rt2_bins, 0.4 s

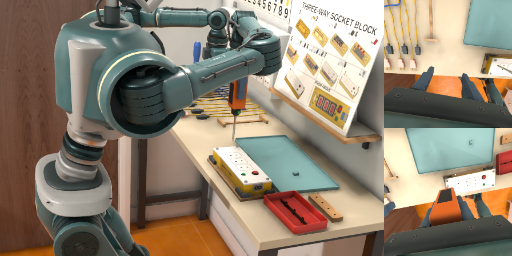R 429 139 227, 0 0 -100, 2 -100 0, 42. L 443 343 192, 1 0 -100, -17 -98 0, 66. Base. Camera -215 -1203 732, 33 86 -39, 94 -33 6

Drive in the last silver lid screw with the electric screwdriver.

0 137 128 124 129 128 125 187 128 128 128 128 128 128 102 128 128 128
